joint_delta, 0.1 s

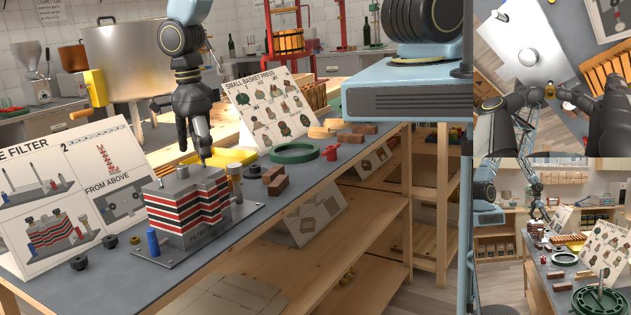R joints -54 33 -27 124 29 30 47, 512 271 180, -1 -1 -100, 74 -67 0, 17, tips 0 -25 157, 30 107 171, 0 16 160, -30 106 172. Torso joints 659. Base. Camera -110 1036 472, 54 -79 -30, -84 -52 -13

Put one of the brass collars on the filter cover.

R504498503501503499496485t500505499i500501500m500491495r500502499 B500500500
